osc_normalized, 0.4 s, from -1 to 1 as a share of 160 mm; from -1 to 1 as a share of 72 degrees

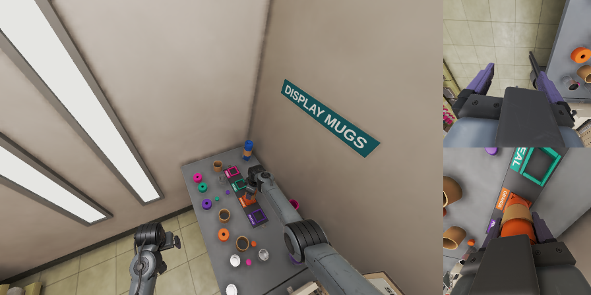R 615 -295 918, 0 0 -100, 71 -70 0, 61. L 432 167 1009, 0 0 -100, 0 -100 0, 94. Base. Head -15 48. Camera 236 -20 1798, 64 -17 -75, -25 -97 0

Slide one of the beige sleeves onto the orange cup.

[0.000, -0.003, -0.028, 0.000, 0.000, 0.000, -0.09, 0.000, 0.000, 0.000, 0.000, 0.000, 0.000, -1.00, 0.000, 0.000, 0.000, 0.000, 0.000]
